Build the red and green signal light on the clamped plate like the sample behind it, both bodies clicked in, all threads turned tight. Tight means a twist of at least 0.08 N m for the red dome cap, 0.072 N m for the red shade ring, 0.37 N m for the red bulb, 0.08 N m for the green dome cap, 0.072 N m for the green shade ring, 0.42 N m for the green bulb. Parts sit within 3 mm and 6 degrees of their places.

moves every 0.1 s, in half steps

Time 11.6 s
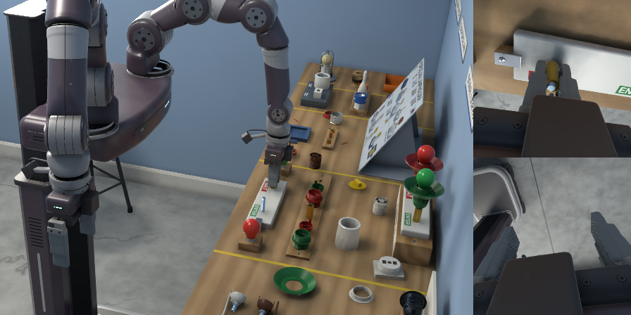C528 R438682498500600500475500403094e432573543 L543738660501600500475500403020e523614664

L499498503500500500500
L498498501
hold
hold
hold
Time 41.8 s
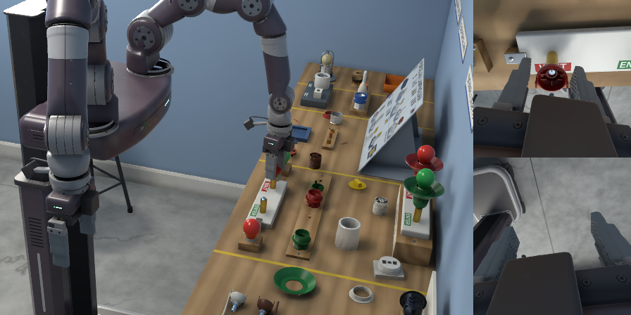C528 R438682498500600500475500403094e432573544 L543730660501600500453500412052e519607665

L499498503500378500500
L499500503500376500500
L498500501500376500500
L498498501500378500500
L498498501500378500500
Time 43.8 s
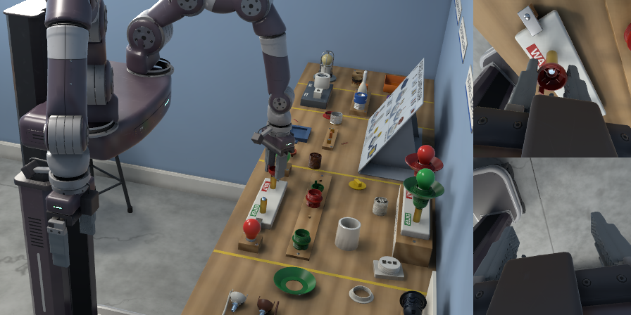C528 R438682498500600500475500403094e432573544 L543730660500600500548500412036e519607665

L501498502500624500500
L501498502500624500500
L501498502500622500500
L501498502498622501500
L501498502497624499500
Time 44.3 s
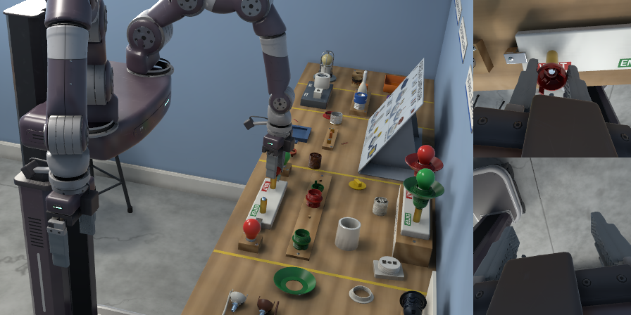C528 R438682498500600500475500403094e432573544 L543730660500600500451500413036e519607665

L501498502499624498500
L501498502500622500500
L501498502500622500500
L501498502499624498500
L501498502499624498500
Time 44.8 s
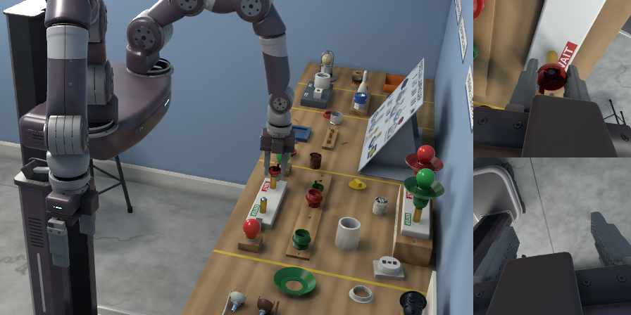C528 R438682498500600500475500403094e432573544 L543730660501600500402501518036e519607665

L501498502500624500500
L501498502500622500500
L501498502498622501500
L501498502498622501500
L501498502499598498500
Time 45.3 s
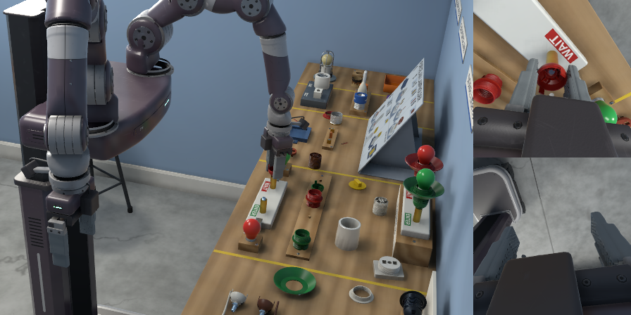C528 R438682498500600500475500403094e432573544 L543730660500600500462500592036e519607665

L501498502499550498500
hold
hold
hold
L501498502500498500516
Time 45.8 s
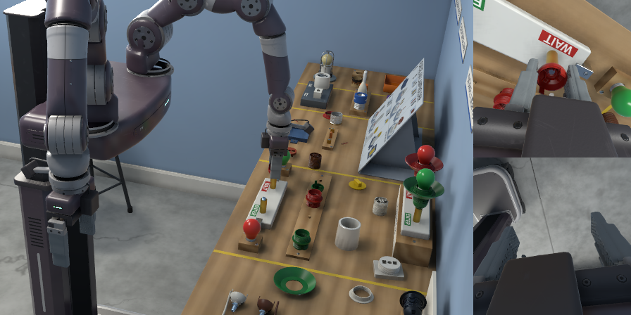C528 R438682498500600500475500403094e432573544 L543730660500600500495500600036e519607665

hold
hold
hold
L498500501499474498500
L498500501499430498500
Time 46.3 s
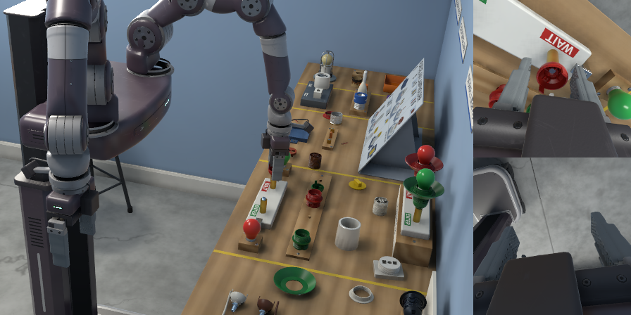C528 R438682498500600500475500403094e432573544 L543730660500600500487500599052e519607665

L499498503500396500500
L499498503500384500500
L499498503500382500500
L496500501500384500500
L497500503500384500500
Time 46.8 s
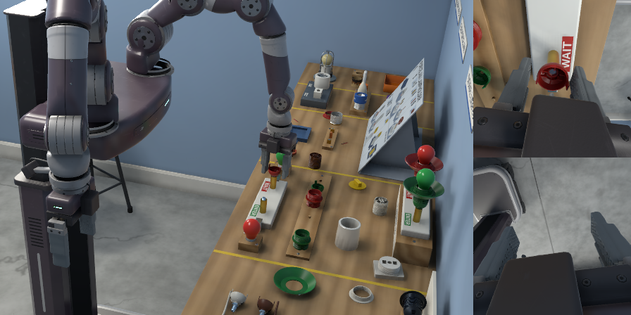C528 R438682498500600500475500403094e432573544 L543730660501600500409501542052e519607665

L499498503500384500500
L499498503500382500500
L498498501500382500500
L498498501500382500500
Re500502500 L499498503500382500500e508498499
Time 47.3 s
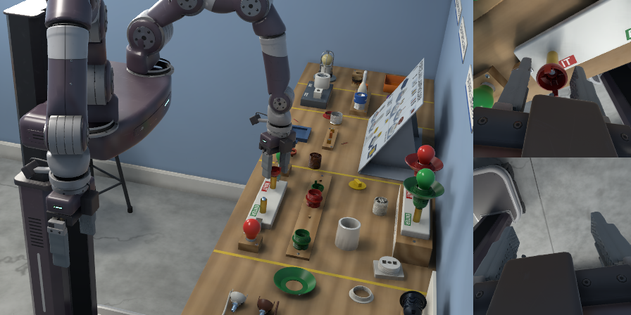C528 R438682498500600500475500403094e432573544 L543730660501600500426501432052e519607665

L499500503500384500500
L499500503500384500500
L498498501500382500500
L498498501500382500500
L499498503500382500500
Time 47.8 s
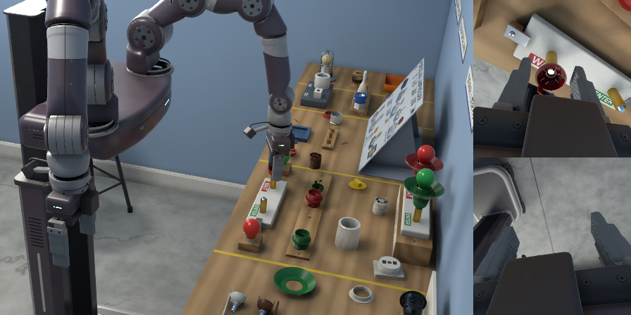C528 R438682498500600500475500403094e432573544 L543730660500600500524500403052e520607665

L499498503500382500500
L499498503500384500500
L498500501500384500500
L498500501500382500500
L498498501500382500500
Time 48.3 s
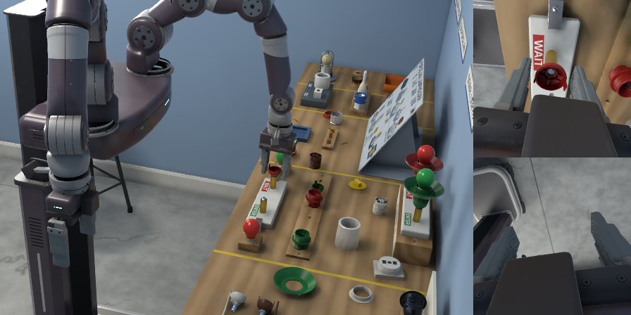C528 R438682498500600500475500403094e432573544 L543730660500600500597500474052e520607665

L499498503501384497500
L499498503501384497500
L499498503500382500500
L499498503500382500500
L499500503500408500500
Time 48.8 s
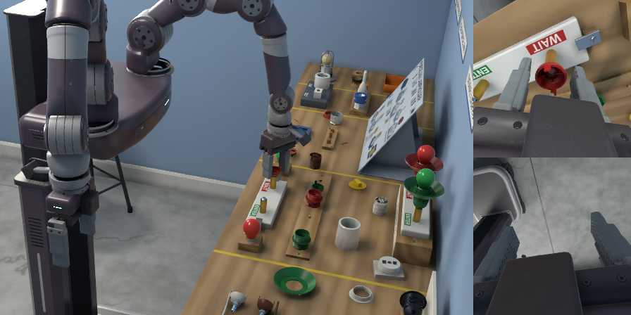C528 R438682498500600500475500403094e432573544 L543730660500600500570500571052e520607665

L498500501500454500500
hold
hold
hold
L499498503500500500482
hold
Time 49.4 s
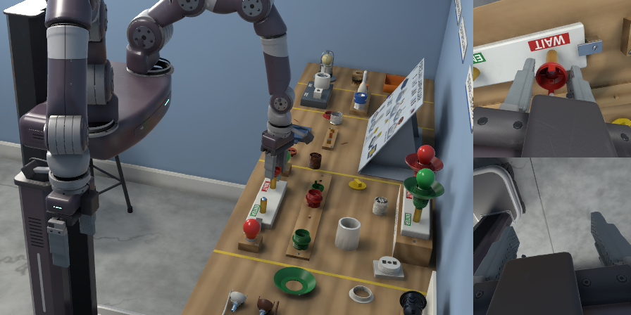C528 R438682498500600500475500403094e432573544 L543730660500600500562500579036e520607665

hold
hold
L499498503499526498500
L499498503499570498497
L499498503500602500500
